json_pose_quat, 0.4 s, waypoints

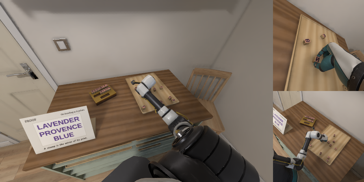R 479 -504 881, 0 0 -100, 72 -70 0, 9, tips 15 29 124, 16 63 125, 6 44 63, -10 41 57, -22 41 51. Base. Head -40 42. Camera 68 -59 1470, 55 -47 -69, -64 -77 2
{"arm": {"position": [0.479, -0.504, 0.881], "rotation": [0.002, 0.921, 0.389, -0.001], "gripper": 0.009, "thumb": [0.015, 0.029, 0.124], "index": [0.016, 0.063, 0.125], "middle": [0.006, 0.044, 0.063], "ring": [-0.010, 0.041, 0.057], "little": [-0.022, 0.041, 0.051]}, "base": [0.000, 0.000, 0.000], "head": [-0.698, 0.740]}

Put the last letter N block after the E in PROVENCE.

{"arm": {"position": [0.479, -0.504, 0.921], "rotation": [0.002, 0.923, 0.385, -0.001], "gripper": 0.000, "thumb": [0.016, 0.047, 0.119], "index": [0.018, 0.046, 0.119], "middle": [0.006, 0.045, 0.063], "ring": [-0.010, 0.043, 0.056], "little": [-0.022, 0.042, 0.051]}, "head": [-0.695, 0.739]}
